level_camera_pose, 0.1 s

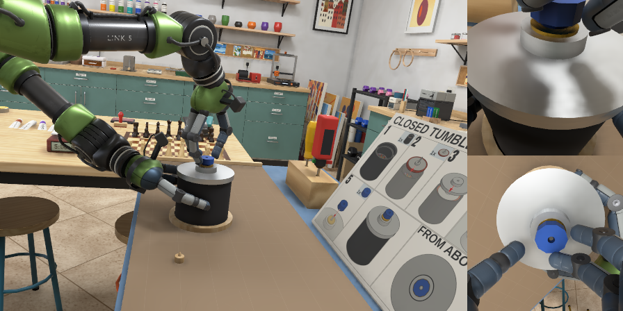R -33 205 768, 0 100 2, -64 1 -77, 32, tips 0 -28 144, 12 32 146, -12 10 140. L -40 287 756, 92 34 18, 19 0 -98, 102, tips 0 60 145, 12 -59 147, -12 -59 147. Camera 354, 3 26 97, 99 -11 0
R492551442500600502436501423032t500500500i500500500m500500500 L490572439592534518519500402102t500500500i500500500m500500500

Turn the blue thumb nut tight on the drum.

R492552440500600500436500423048t500499501i500496500m500536506 L489573439592535518519500402087t500460498i500530500m500533500
